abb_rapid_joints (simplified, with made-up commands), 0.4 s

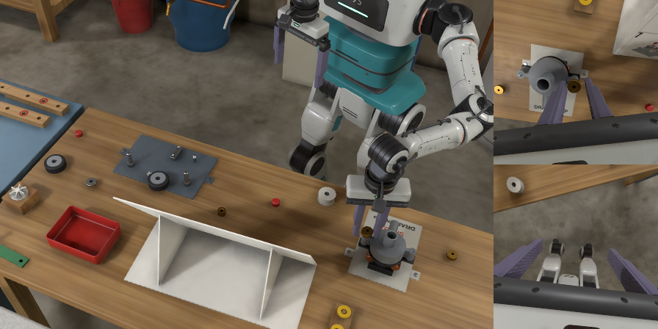R joints 113 13 -86 96 -67 96 -94, 373 6 1093, 0 0 -100, 0 -100 0, 128. L joints 79 44 -61 61 72 -104 -127, 572 401 962, 0 1 -100, 64 -77 0, 36. Torso joints 366. Base. Camera 1294 717 2002, -48 -47 -74, -70 71 1
T_ROB_R: MoveAbsJ [112.8,12.5,-85.8,96.2,-66.8,96.2,-94.1], v10, fine, tool0;
T_ROB_R: g_MoveTo 128.0;
T_ROB_L: MoveAbsJ [78.8,44.3,-61.5,61.2,72.2,-103.8,-127.4], v10, fine, tool0;
T_ROB_L: g_MoveTo 35.6;
Set_torso [366.0];
Set_base [0.0,0.0,0.0];

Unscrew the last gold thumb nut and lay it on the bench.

T_ROB_R: MoveAbsJ [112.8,12.5,-85.8,96.1,-66.8,96.2,-94.1], v10, fine, tool0;
T_ROB_L: MoveAbsJ [79.1,44.9,-62.3,61.3,73.2,-103.5,-150.8], v10, fine, tool0;
